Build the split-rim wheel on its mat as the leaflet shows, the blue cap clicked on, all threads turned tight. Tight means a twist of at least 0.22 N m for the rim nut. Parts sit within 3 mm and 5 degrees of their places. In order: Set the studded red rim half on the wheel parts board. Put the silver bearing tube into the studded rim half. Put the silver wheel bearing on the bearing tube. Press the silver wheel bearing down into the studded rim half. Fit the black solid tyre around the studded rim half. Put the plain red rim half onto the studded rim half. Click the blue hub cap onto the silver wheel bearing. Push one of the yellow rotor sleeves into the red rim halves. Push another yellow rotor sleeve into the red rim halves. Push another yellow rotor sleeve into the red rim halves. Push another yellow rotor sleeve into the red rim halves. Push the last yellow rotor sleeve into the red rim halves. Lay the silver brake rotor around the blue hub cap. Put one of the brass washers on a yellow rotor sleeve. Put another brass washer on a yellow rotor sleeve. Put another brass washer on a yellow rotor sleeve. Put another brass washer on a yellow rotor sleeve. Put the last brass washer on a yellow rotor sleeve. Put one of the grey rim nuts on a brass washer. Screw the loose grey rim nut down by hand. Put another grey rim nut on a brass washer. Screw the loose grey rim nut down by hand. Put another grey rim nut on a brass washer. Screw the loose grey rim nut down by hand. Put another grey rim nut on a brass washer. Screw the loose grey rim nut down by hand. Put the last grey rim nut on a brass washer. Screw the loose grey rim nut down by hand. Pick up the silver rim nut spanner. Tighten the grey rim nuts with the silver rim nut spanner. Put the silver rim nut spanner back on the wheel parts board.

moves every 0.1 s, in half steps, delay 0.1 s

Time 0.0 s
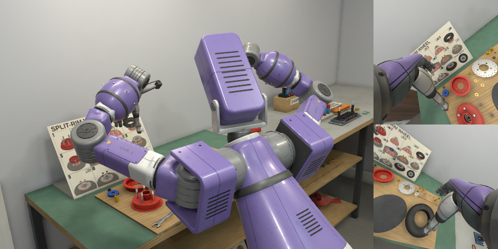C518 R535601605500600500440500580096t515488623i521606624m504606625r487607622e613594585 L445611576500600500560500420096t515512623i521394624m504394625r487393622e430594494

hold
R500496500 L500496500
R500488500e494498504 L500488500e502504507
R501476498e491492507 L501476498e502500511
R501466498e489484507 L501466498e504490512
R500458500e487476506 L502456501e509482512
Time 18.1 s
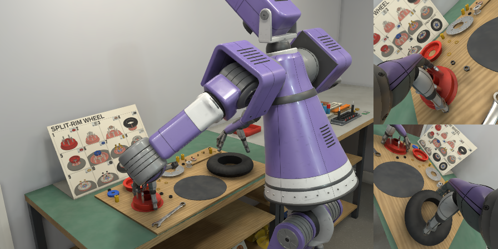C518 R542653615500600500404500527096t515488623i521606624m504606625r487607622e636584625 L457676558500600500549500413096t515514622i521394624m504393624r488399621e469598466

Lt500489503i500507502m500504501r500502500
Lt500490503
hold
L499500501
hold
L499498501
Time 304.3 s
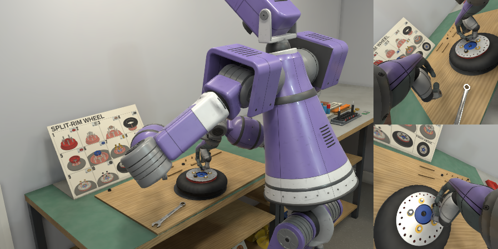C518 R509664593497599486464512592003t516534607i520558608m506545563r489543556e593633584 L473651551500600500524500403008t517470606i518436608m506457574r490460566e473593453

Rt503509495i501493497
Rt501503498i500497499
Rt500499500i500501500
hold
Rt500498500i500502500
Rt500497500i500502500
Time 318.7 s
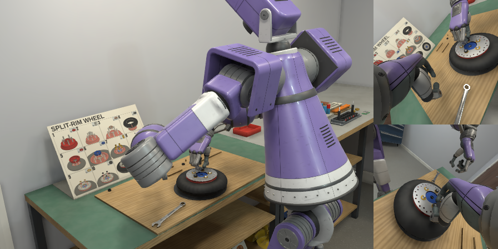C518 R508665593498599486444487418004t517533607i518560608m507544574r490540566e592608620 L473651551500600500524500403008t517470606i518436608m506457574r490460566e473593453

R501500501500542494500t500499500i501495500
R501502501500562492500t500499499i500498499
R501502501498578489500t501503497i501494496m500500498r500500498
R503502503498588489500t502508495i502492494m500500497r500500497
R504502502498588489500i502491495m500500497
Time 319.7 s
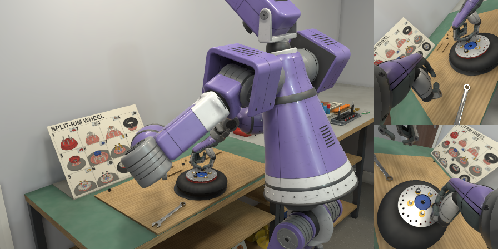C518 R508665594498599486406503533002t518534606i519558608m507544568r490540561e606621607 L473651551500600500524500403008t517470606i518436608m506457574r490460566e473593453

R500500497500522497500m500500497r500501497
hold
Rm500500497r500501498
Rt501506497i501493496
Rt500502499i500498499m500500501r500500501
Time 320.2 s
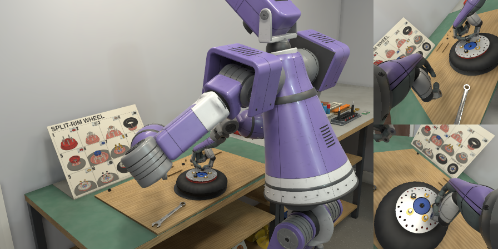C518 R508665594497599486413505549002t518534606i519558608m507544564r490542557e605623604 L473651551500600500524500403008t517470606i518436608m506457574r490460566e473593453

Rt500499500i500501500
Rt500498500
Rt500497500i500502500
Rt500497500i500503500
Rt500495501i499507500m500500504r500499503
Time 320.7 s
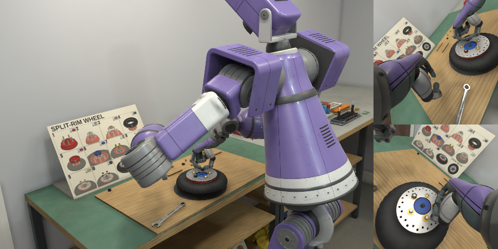C518 R508665593498599486413505548005t518532606i519559608m507544566r490542558e605623604 L473651551500600500524500403008t517470606i518436608m506457574r490460566e473593453

Rt500497500m500500506r500499505
Rt500498500m500500506r500499506
Rm499500504r500500505
R501498501m499500503r500500503
R501482501
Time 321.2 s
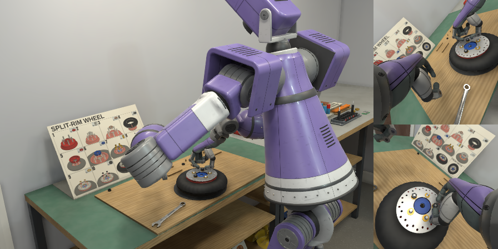C518 R508665593498599486413505548011t518528606i518566608m506543573r490540565e605623604 L473651551500600500524500403008t517470606i518436608m506457574r490460566e473593453

R501468510m500500501
R504476537501506499500
R509492568504512499500
R513508591504516499500
R514514604504516499500
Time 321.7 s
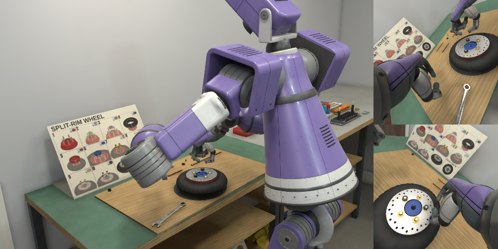C518 R510660603497599488415504553012t518528606i518566608m506543574r490540566e607620608 L473651551500600500524500403008t517470606i518436608m506457574r490460566e473593453

R516518608504518499500
R514520604504518499500
R514520604504518499500
R514518607507518499500
R516518608507518499500
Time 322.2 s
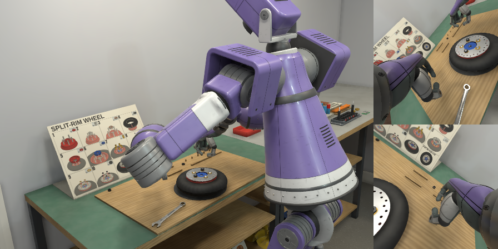C518 R514665631497600491425504566012t518528606i518566608m506543574r490540566e609616613 L473651551500600500524500403008t517470606i518436608m506457574r490460566e473593453

R516520608506518497500
R516520605504518499500
R514518607504518499500
R513518602506518497500
R513518605506518497500
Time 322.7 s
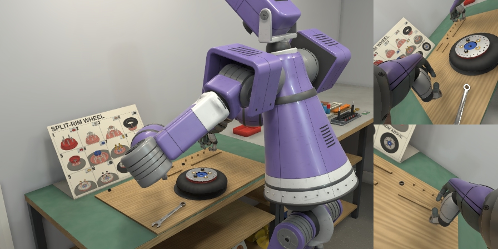C518 R518670660498600496437502578012t518528606i518566608m506543574r490540566e603613616 L473651551500600500524500403008t517470606i518436608m506457574r490460566e473593453

R512518598506516497500
R512516590506514497500
R509512568504512499500
R507508548501510499500
R503504524
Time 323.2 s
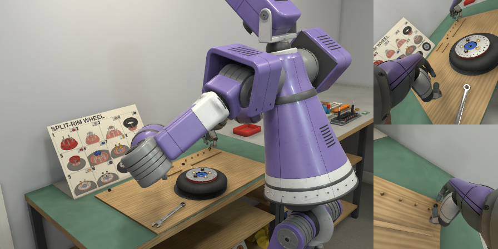C518 R521674682500600499448501585012t518528606i518566608m506543574r490540566e592609619 L473651551500600500524500403008t517470606i518436608m506457574r490460566e473593453

hold
R500502500503500500500
hold
hold
R499512499500502500500
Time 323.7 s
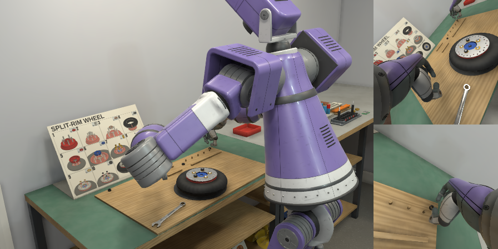C518 R521675685500600500449500586012t518528606i518566608m506543574r490540566e592609619 L473651551500600500524500403008t517470606i518436608m506457574r490460566e473593453

R499524499500504500500
R500526500
R501520501
R500512500
hold
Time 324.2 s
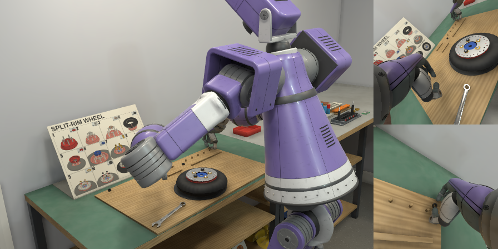C518 R521680685500600500451500587012t518528606i518566608m506543574r490540566e589610618 L473651551500600500524500403008t517470606i518436608m506457574r490460566e473593453

hold
Rt500503500i500497500
Rt500505500i500495500
Ri500495500
Ri501495500
Ri501495500
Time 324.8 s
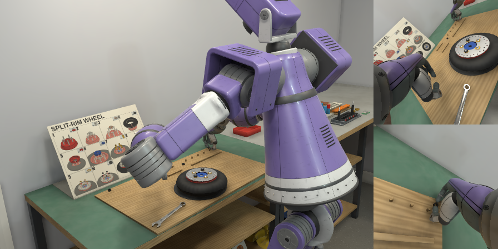C518 R521680685500600500451500587004t518533606i518561608m506543574r490540566e589610618 L473651551500600500524500403008t517470606i518436608m506457574r490460566e473593453

Rt500501500i501495500
Rt500502500i500495500
Rt500500499i500499499
Rt500502498i500497498m500500497r500500497
hold
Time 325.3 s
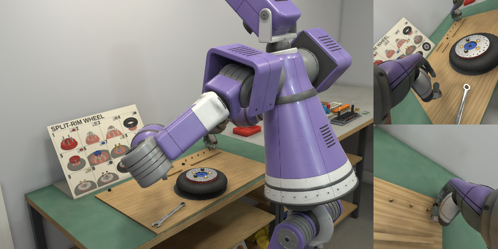C518 R521680685500600500451500587003t517533606i518557608m506543573r490540565e589610618 L473651551500600500524500403008t517470606i518436608m506457574r490460566e473593453

R500498500t501504498i501496498m500500497r500500497
R500488500m500500497r500500497
R500476497t500503499m500500497
R499468484500494500500m500500497r500500497e529494511
R497468467500484500500m500500497r500501497
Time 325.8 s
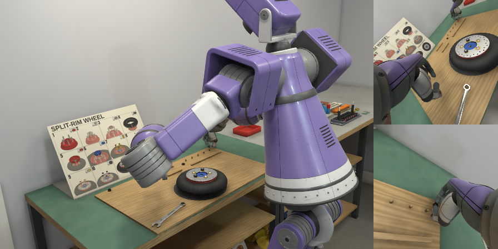C518 R521676683500600500449500586002t518534606i519558608m506544568r490540560e593610619 L473651551500600500524500403008t517470606i518436608m506457574r490460566e473593453

R496474446500474500500
R496482430499466499500m500501497
R495488421499460499500r500501499
R495488418499460501500
R495488418499460501500
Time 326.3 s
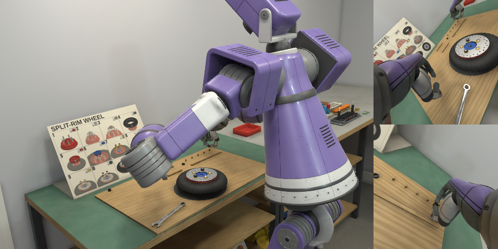C518 R520671665500600501426500567002t518534606i519558608m506545564r490542558e606610619 L473651551500600500524500403008t517470606i518436608m506457574r490460566e473593453

R495486421497460500500
R495486418497460500500
R495486418500460500500
R496488419500460500500
R495486421497462500500
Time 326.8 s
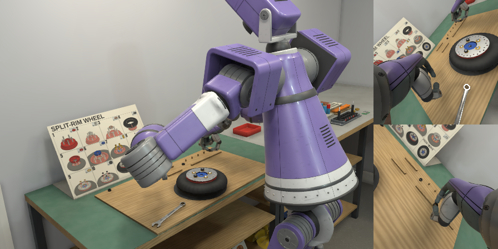C518 R518667643500600501407500536002t518534606i519558608m506545564r490542557e614608619 L473651551500600500524500403008t517470606i518436608m506457574r490460566e473593453

R495488421497462500500
R493488419500460500500
R495486418500460500500
R495486418499460499500
R495486421497460500500
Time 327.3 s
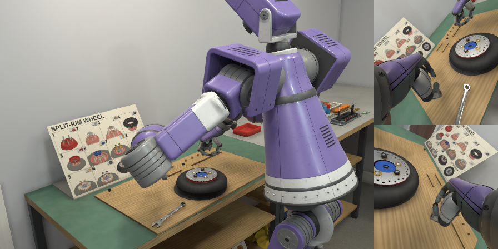C518 R517664622500600501400500501002t518534606i519558608m506545564r490542557e615607620 L473651551500600500524500403008t517470606i518436608m506457574r490460566e473593453

R493486419497460500500
R495488421500462500500
R495488418500462500500
R495486418500460500500e476498506
R495486421499460499500
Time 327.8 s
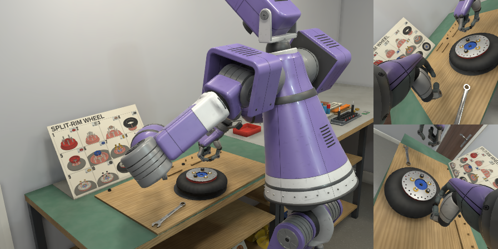C518 R516660600500600501406500465002t518534606i519558608m506545564r490542557e611607621 L473651551500600500524500403008t517470606i518436608m506457574r490460566e473593453

R493490428499464499500
R495496436497470500500
R496510457499480501500
R499524479500490500500
R502522493
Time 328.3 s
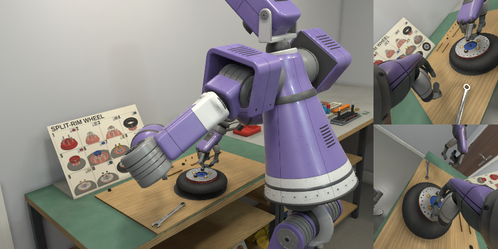C518 R515661586500600500417500444002t518534606i519558608m506545564r490542557e605609620 L473651551500600500524500403008t517470606i518436608m506457574r490460566e473593453

hold
hold
hold
Re497494506
Re494482517
Re491474522
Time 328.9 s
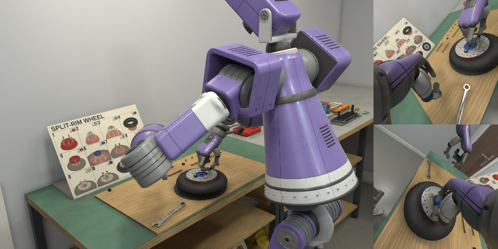C518 R515662586500600500417500444002t518534606i519558608m506545564r490542557e604608621 L473651551500600500524500403008t517470606i518436608m506457574r490460566e473593453

hold
hold
hold
hold
R497504500
R496508498
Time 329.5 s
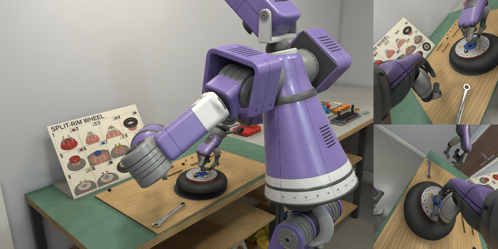C518 R515662586500600500417500444002t518534606i519558608m506545564r490542557e604606622 L473651551500600500524500403008t517470606i518436608m506457574r490460566e473593453

R497510500
R500508500
R500506500
hold
hold
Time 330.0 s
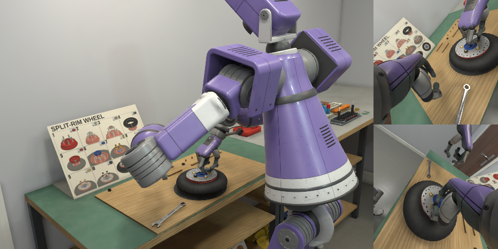C518 R514664586500600500417500444002t518534606i519557608m506545564r490542557e603607622 L473651551500600500524500403008t517470606i518436608m506457574r490460566e473593453

R500504500500522500500
R500504500500548500500m500500501r500500501
R500504500500574500500m500500502r500499502
R500504500500590500500m500499503
R500504500500600500500
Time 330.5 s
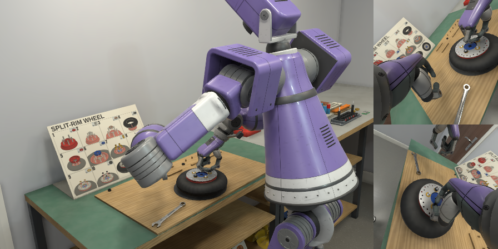C518 R515664587500600500401500489002t517534606i519557608m506544566r490541559e609614615 L473651551500600500524500403008t517470606i518436608m506457574r490460566e473593453

R500504500500602500500r500500501
R500504500501604501500
R500504500503604500500e464562405
R500504500501604499500
R500504500501596499500
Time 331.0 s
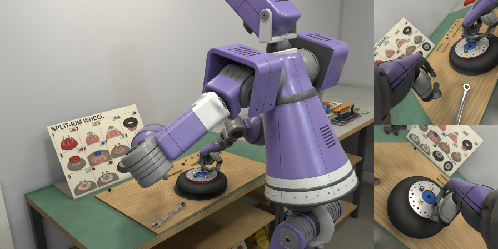C518 R515664587500600499431501572002t517534606i519557608m506543567r490541560e604631592 L473651551500600500524500403008t517470606i518436608m506457574r490460566e473593453

R500504500501562499500
hold
hold
hold
R499504501500500503500t501502499
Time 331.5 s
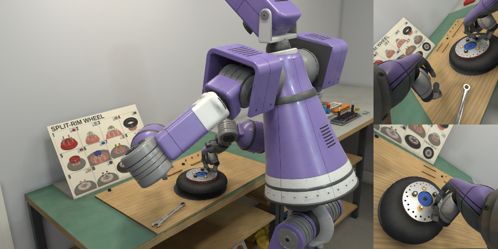C518 R516664587500600500453500588002t517534606i519558608m506543567r490541560e599634584 L473651551500600500524500403008t517470606i518436608m506457574r490460566e473593453

R499504501500500506500t500501500i500499500
R500506500498502515500t500499500i500501500
R501506499496494525500t500498500i500502500
R501506501502458520500t501497501i500502500e564476552
R500502503509418510500t500497500i500502500
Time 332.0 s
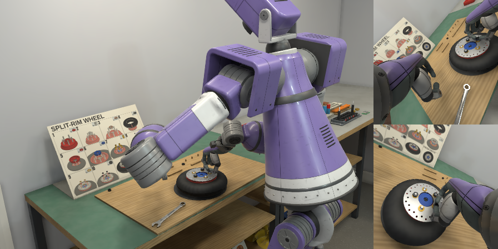C518 R515665586487599498443494582004t517532606i519560608m506544567r490541560e608632588 L473651551500600500524500403008t517470606i518436608m506457574r490460566e473593453

R499500501514400503500t500499500
R499500501513394502500t500501500i499503500m500500503r500499502e537422613
R497498500513394502500i499502500m500500504r500499504
R499498501513394502500m500500504r500499504
R500498500513396502500m500500503
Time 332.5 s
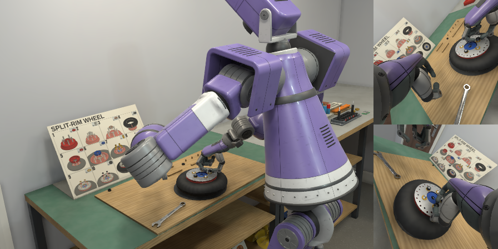C518 R515665586487599498401487500006t517532606i518563608m506543571r490540563e615613615 L473651551500600500524500403008t517470606i518436608m506457574r490460566e473593453

R499498501511404503500
R497498503511410503500m500500502r500500501
R497498503510420502500r500500502
R497498503510422502500r500500501
R499498501510420502500t501500500
